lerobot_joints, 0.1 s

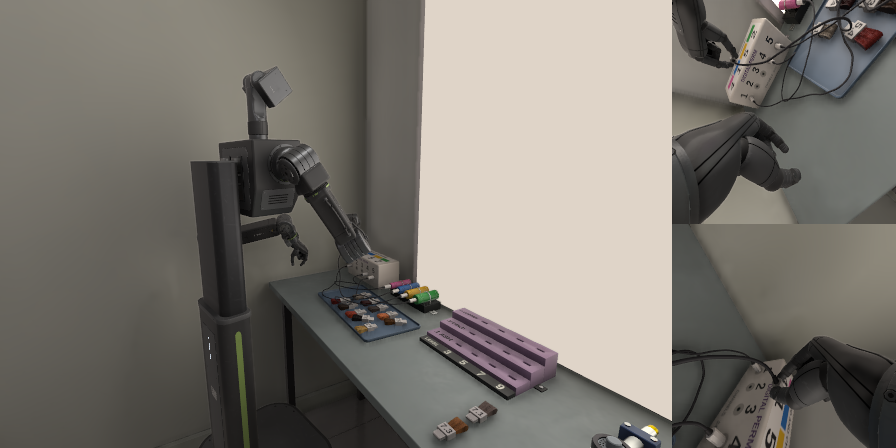R joints 28 14 -54 94 28 -48 -32, 504 65 168, 47 2 -88, 19 97 13, 3, tips 13 28 105, 13 49 106, 6 38 53, -8 36 47, -18 35 43. L joints -26 18 -26 133 162 81 -170, 283 162 121, -11 33 -94, -95 24 20, 14, tips 13 -20 105, 13 -58 105, 6 -37 63, -9 -34 55, -18 -33 49. Torso joints 876. Base. Camera -474 -1055 574, 61 77 -19, 78 -63 -2
{"right_j1.pos": 28.1, "right_j2.pos": 14.3, "right_j3.pos": -54.0, "right_j4.pos": 93.8, "right_j5.pos": 27.8, "right_j6.pos": -47.7, "right_j7.pos": -31.7, "right_grip.pos": 4, "right_thumb_x.pos": 12.5, "right_thumb_y.pos": 28.0, "right_thumb_z.pos": 104.5, "right_index_x.pos": 13.2, "right_index_y.pos": 48.9, "right_index_z.pos": 105.8, "right_middle_x.pos": 5.9, "right_middle_y.pos": 38.1, "right_middle_z.pos": 52.6, "right_ring_x.pos": -8.1, "right_ring_y.pos": 35.5, "right_ring_z.pos": 47.1, "right_little_x.pos": -18.4, "right_little_y.pos": 35.1, "right_little_z.pos": 43.0, "left_j1.pos": -25.8, "left_j2.pos": 17.6, "left_j3.pos": -26.1, "left_j4.pos": 132.7, "left_j5.pos": 162.1, "left_j6.pos": 80.6, "left_j7.pos": -169.9, "left_grip.pos": 18, "left_thumb_x.pos": 12.5, "left_thumb_y.pos": -20.4, "left_thumb_z.pos": 104.7, "left_index_x.pos": 12.6, "left_index_y.pos": -57.9, "left_index_z.pos": 105.3, "left_middle_x.pos": 5.6, "left_middle_y.pos": -36.8, "left_middle_z.pos": 62.7, "left_ring_x.pos": -8.7, "left_ring_y.pos": -33.7, "left_ring_z.pos": 55.4, "left_little_x.pos": -18.3, "left_little_y.pos": -33.4, "left_little_z.pos": 49.5, "t1.pos": 875.9, "forward.pos": 0.0, "left.pos": 0.0, "turn_left.pos": 0.0}

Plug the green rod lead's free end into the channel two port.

{"right_j1.pos": 26.7, "right_j2.pos": 5.3, "right_j3.pos": -57.1, "right_j4.pos": 77.2, "right_j5.pos": 16.3, "right_j6.pos": -38.6, "right_j7.pos": -31.9, "right_grip.pos": 0, "right_thumb_x.pos": 14.4, "right_thumb_y.pos": 41.9, "right_thumb_z.pos": 100.1, "right_index_x.pos": 16.0, "right_index_y.pos": 34.3, "right_index_z.pos": 100.3, "right_middle_x.pos": 5.8, "right_middle_y.pos": 38.1, "right_middle_z.pos": 52.5, "right_ring_x.pos": -8.2, "right_ring_y.pos": 35.6, "right_ring_z.pos": 47.6, "right_little_x.pos": -18.1, "right_little_y.pos": 35.1, "right_little_z.pos": 42.9, "left_j1.pos": -25.8, "left_j2.pos": 17.6, "left_j3.pos": -26.1, "left_j4.pos": 132.6, "left_j5.pos": 162.1, "left_j6.pos": 80.5, "left_j7.pos": -169.9, "left_grip.pos": 17, "left_thumb_x.pos": 12.6, "left_thumb_y.pos": -20.5, "left_thumb_z.pos": 104.7, "left_index_x.pos": 12.6, "left_index_y.pos": -57.5, "left_index_z.pos": 105.2, "left_middle_x.pos": 5.5, "left_middle_y.pos": -36.9, "left_middle_z.pos": 62.8, "left_ring_x.pos": -8.7, "left_ring_y.pos": -34.0, "left_ring_z.pos": 55.0, "left_little_x.pos": -17.6, "left_little_y.pos": -33.5, "left_little_z.pos": 48.8, "t1.pos": 876.0, "forward.pos": 0.0, "left.pos": 0.1, "turn_left.pos": 0.0}
